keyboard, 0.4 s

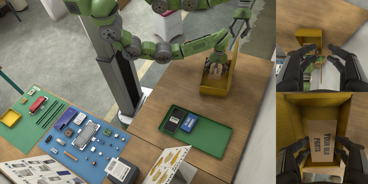R 289 1032 845, -1 100 0, -94 -1 33, 64, tips 18 -39 146, 18 41 146, -18 40 146, -18 -40 146. L 429 910 990, -16 86 -48, 95 0 -32, 29, tips 19 23 147, 18 -23 147, -18 -22 147, -18 23 147. Base. Camera 1128, -14 80 58, 98 17 0

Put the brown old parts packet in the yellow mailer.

R> d3 f52 x15
